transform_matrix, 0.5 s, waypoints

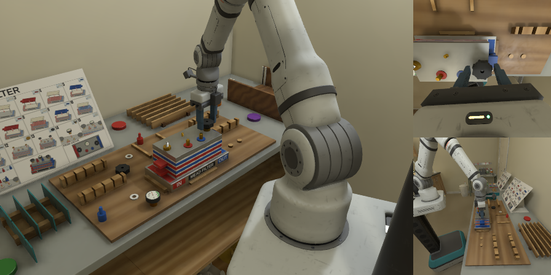R 426 -394 151, 0 0 -100, -31 -95 0, 54. Base. Camera 55 580 703, 31 -81 -50, -93 -36 1
matrix: 0.950 -0.311 -0.001 0.426 -0.311 -0.950 -0.001 -0.394 -0.001 0.001 -1.000 0.151; gripper: 0.054
base: 0.000 0.000 0.000

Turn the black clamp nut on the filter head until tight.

matrix: 0.704 0.710 -0.001 0.426 0.710 -0.704 -0.001 -0.394 -0.001 0.000 -1.000 0.151
